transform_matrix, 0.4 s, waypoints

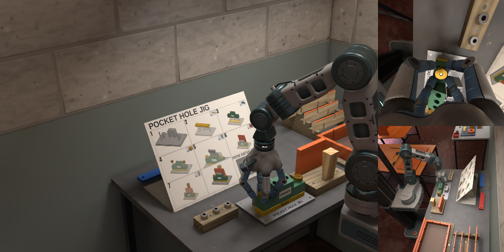R 378 250 86, -1 0 -100, 75 -66 0, 38, tips 0 -28 158, 29 0 157, 0 29 158, -28 0 158. Base. Camera -401 1237 926, 67 -60 -44, -68 -73 -4
matrix: 0.657 0.753 -0.006 0.378 0.753 -0.657 -0.001 0.250 -0.005 -0.003 -1.000 0.086; gripper: 0.038; thumb: 0.000 -0.028 0.158; index: 0.029 0.000 0.157; middle: 0.000 0.029 0.158; ring: -0.028 0.000 0.158
base: 0.000 0.000 0.000

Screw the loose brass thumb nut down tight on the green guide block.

matrix: 0.656 0.755 -0.002 0.379 0.755 -0.656 -0.005 0.250 -0.005 0.002 -1.000 0.086; gripper: 0.031; thumb: 0.000 -0.022 0.158; index: 0.023 0.000 0.158; middle: 0.000 0.024 0.157; ring: -0.022 0.000 0.158
base: 0.001 0.000 0.000
